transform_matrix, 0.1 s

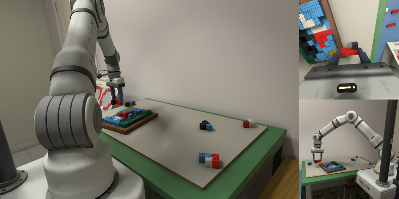R 463 470 92, 0 0 -100, -3 100 0, 57. Base. Camera -61 -403 363, 63 73 -27, 74 -67 -8
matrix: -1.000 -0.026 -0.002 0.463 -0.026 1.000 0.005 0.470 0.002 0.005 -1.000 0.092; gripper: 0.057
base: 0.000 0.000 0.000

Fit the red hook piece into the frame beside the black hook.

matrix: -0.937 -0.350 -0.001 0.458 -0.350 0.937 -0.005 0.445 0.003 -0.004 -1.000 0.092; gripper: 0.047
